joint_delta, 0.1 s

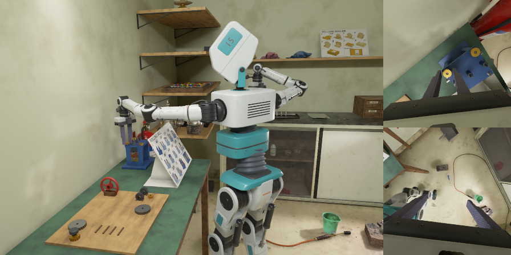R joints 168 82 -135 118 -66 115 -143, 300 -400 339, 0 0 -100, 0 -100 0, 128. L joints 84 37 -66 38 -109 98 13, 606 438 169, 0 0 -100, 24 -97 0, 36. Torso joints 387. Base. Camera -958 1050 659, 79 -56 -24, -58 -81 -2

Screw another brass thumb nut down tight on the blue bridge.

L500499500498500500500464 B500500500
